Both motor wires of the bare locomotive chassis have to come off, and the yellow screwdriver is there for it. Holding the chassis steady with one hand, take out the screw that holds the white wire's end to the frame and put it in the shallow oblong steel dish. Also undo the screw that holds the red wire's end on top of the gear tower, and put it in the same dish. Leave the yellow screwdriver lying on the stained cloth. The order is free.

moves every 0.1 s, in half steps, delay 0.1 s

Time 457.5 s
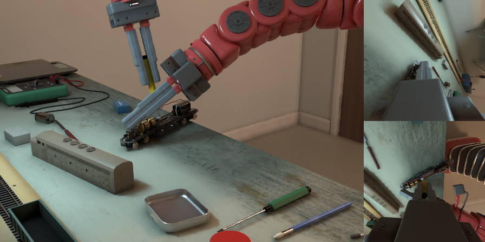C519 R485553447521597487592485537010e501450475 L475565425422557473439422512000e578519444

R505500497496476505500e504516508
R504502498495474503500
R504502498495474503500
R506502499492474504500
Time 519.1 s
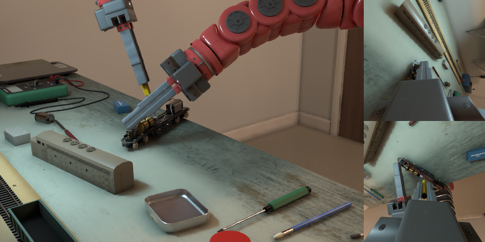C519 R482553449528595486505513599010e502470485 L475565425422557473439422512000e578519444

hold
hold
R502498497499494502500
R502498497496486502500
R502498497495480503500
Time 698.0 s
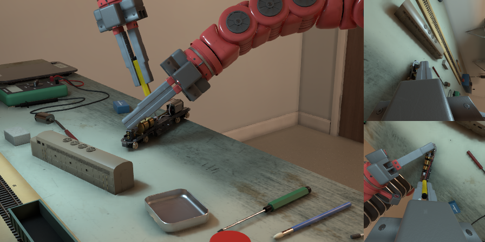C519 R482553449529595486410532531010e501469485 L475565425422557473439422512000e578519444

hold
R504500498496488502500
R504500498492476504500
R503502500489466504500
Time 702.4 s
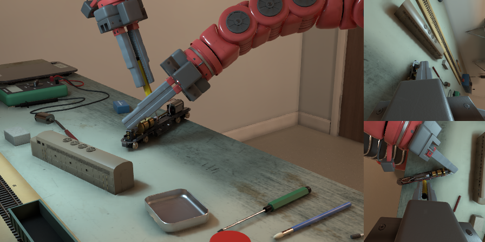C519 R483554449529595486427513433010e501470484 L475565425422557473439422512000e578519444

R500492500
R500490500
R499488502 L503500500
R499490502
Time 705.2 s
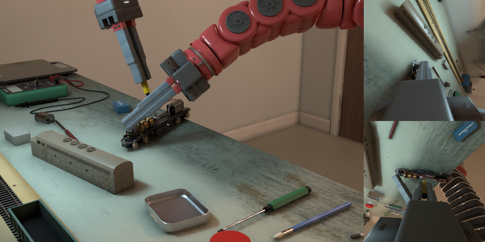C519 R482552449529595485545500589010e502471485 L475565425422557473439422512000e578519444

R501506496
hold
R503502500
hold
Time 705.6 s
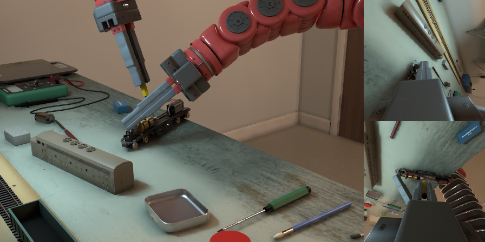C519 R482553448529595485543501590010e501472484 L475565425422557473439422512000e578519444

R503500502
R505498504
R505498504
R505496504
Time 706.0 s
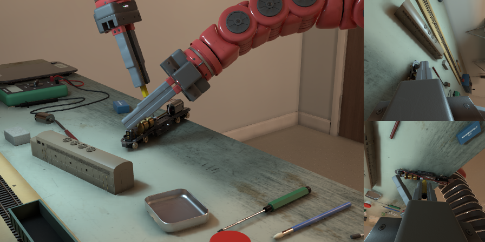C519 R482554448529595485543501590010e501472484 L475565425422557473439422512000e578519444

R505498504
R506498505
hold
R508496503
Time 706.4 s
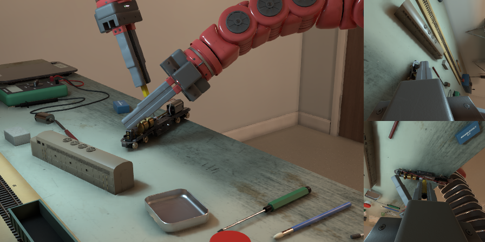C519 R482554449529595485543501590010e502472485 L475565425422557473439422512000e578519444

R509496502
hold
R507498501
R507498501
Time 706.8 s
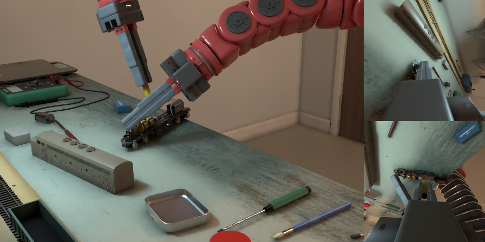C519 R483554449529595485543501590010e502471485 L475565425422557473439422512000e578519444

R508498499
hold
hold
hold
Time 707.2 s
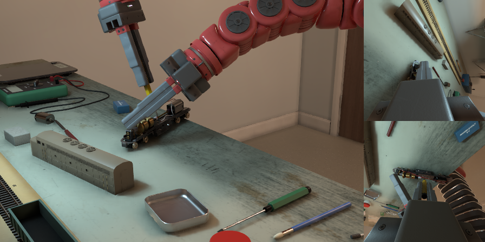C519 R483554449529595485543501591010e502471486 L475565425422557473439422512000e578519444

hold
R503494500
R500492500
R498490499
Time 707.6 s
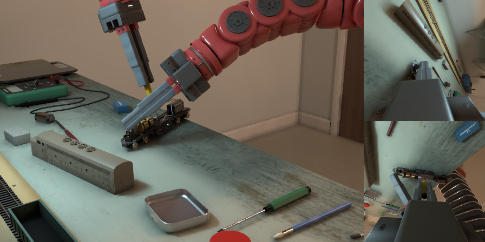C519 R483554449529595485543501591010e502471486 L475565425422557473439422512000e578519444

R497490498
R498492496
hold
hold
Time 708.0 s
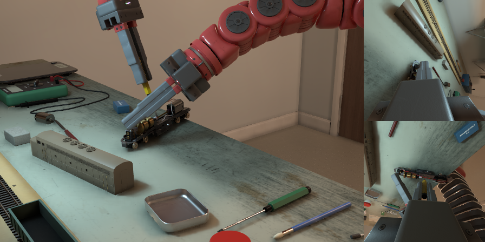C519 R482552449529595485542501591010e502471485 L475565425422557473439422512000e578519444

hold
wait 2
R503496500496488502500
R500498500492476501500
R498498499487466500500
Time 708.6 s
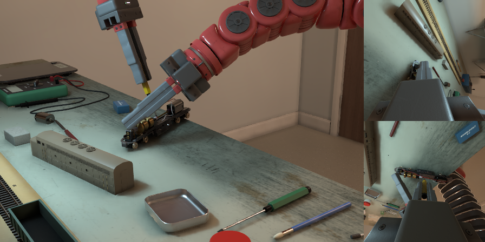C519 R482552449529595485540502592010e502471485 L475565425422557473439422512000e578519444

R498498499486462502500
R500498500485462503500
R500498500485462503500e486494499
R499500502483462502500e477488500
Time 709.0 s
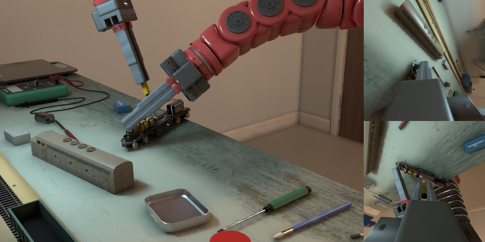C519 R482553449532594484520510598010e500472485 L475565425422557473439422512000e578519444

R497500500484462500500
R498498499486462502500
R502498497486464502500
R504498498490474503500
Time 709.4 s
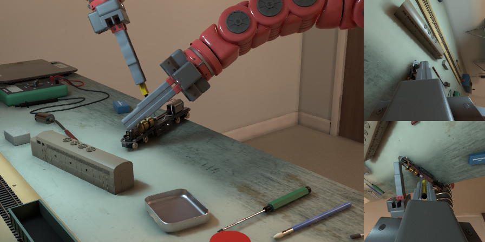C519 R481553449535592483499519598010e497471484 L475565425422557473439422512000e578519444

R503498500493486502500
hold
hold
hold
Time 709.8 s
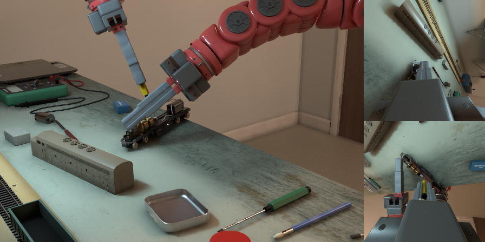C519 R481553449535592482490522597010e497472484 L475565425422557473439422512000e578519444

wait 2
R504498501e493490499
R506500499e491486498
Re490490497
R507500501
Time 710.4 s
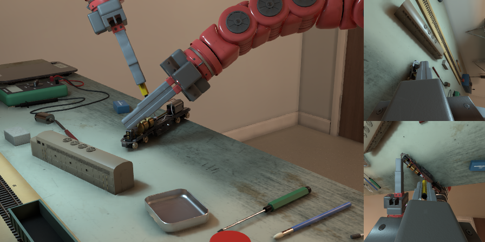C519 R481553449535592482490522597010e497470484 L475565425422557473439422512000e578519444

hold
hold
hold
R504498498
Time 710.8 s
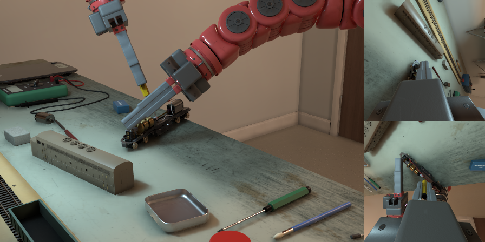C519 R481553449535592482490522597010e496470484 L475565425422557473439422512000e578519444

hold
hold
R504496498
hold
hold
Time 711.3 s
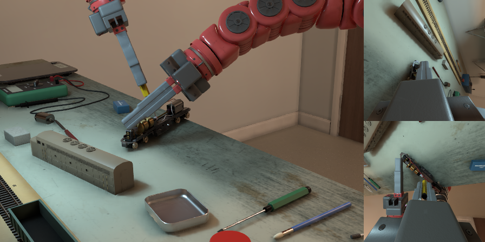C519 R481554449535592483490522597010e496470484 L475565425422557473439422512000e578519444

hold
hold
hold
R504498498
hold
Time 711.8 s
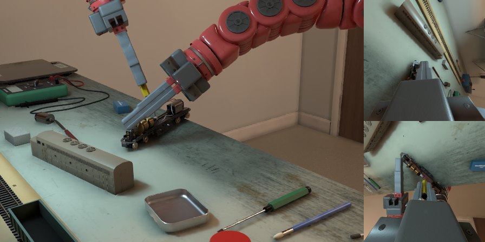C519 R481553449535592483490522597010e497470484 L475565425422557473439422512000e578519444

R504500498
R503500500
hold
hold
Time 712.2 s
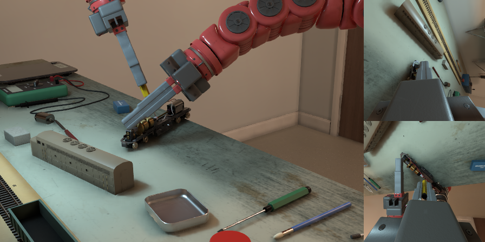C519 R481554449535592482490522597010e496470484 L475565425422557473439422512000e578519444

hold
R503500500496490502500
R503500500492480504500
R503500500488470506500
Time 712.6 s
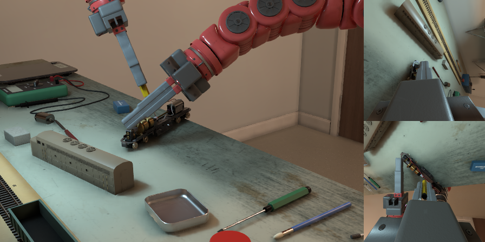C519 R481554449535592482487523596010e496470484 L475565425422557473439422512000e578519444

R503500500488468506500
R504500501491476505500
hold
hold
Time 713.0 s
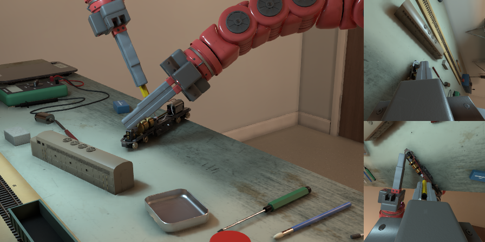C519 R481554448536592482472529592010e497472484 L475565425422557473439422512000e578519444

hold
hold
R503500500496486502500
R503500500491472505500
R504500501485460509500
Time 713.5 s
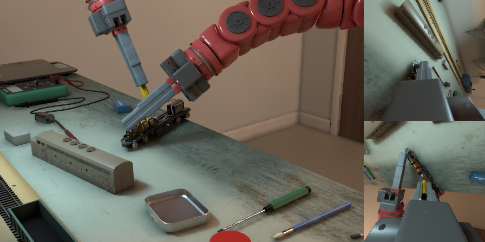C519 R481554448536592482469530590010e497472484 L475565425422557473439422512000e578519444

R503500500485458509500
R504500501489470507500
hold
hold
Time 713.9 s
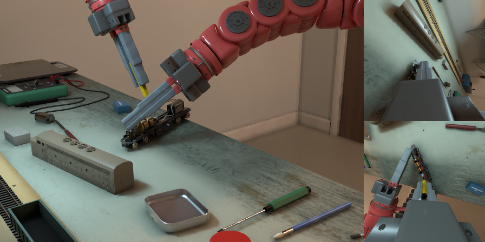C519 R481554448536592482450535579010e497473484 L475565425422557473439422512000e578519444

hold
R502500501500498500500
hold
hold
